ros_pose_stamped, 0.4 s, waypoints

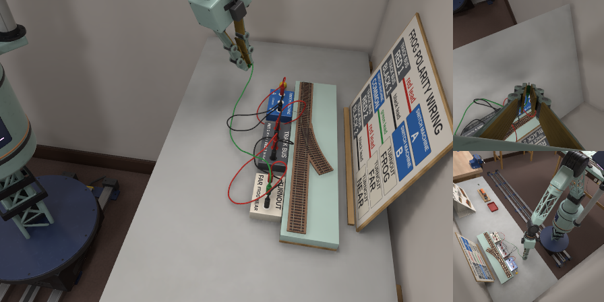R 531 621 989, 8 35 -93, -5 93 35, 10. Base. Camera 1155 -53 1595, -49 48 -73, 70 72 0
pose: {position: {x: 0.5314, y: 0.6213, z: 0.9888}, orientation: {x: -0.018, y: 0.983, z: 0.180, w: 0.043}}
gripper: {position: 0.0104}
base: {forward: 0.0000, left: 0.0000, turn_left: 0.000}

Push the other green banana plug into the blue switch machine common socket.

pose: {position: {x: 0.5643, y: 0.6219, z: 0.9850}, orientation: {x: -0.130, y: 0.952, z: 0.149, w: 0.235}}
gripper: {position: 0.0058}
base: {forward: 0.0000, left: -0.0001, turn_left: 0.000}
